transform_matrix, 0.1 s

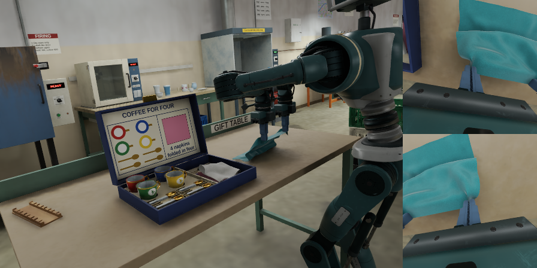R 360 -19 109, 1 0 -100, 0 -100 0, 2. L 360 145 108, 0 0 -100, 0 -100 0, 2. Base. Camera -374 1139 449, 73 -64 -24, -67 -73 -10
right matrix: 1.000 -0.005 0.009 0.360 -0.005 -1.000 0.005 -0.019 0.009 -0.005 -1.000 0.109; gripper: 0.002
left matrix: 1.000 -0.003 0.005 0.360 -0.003 -1.000 -0.003 0.145 0.005 0.003 -1.000 0.108; gripper: 0.002
base: 0.000 0.000 0.000

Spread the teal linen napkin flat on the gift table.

right matrix: 1.000 -0.005 0.008 0.341 -0.005 -1.000 0.000 -0.020 0.008 0.000 -1.000 0.093; gripper: 0.000
left matrix: 1.000 0.004 0.005 0.340 0.004 -1.000 0.006 0.147 0.005 -0.006 -1.000 0.091; gripper: 0.000
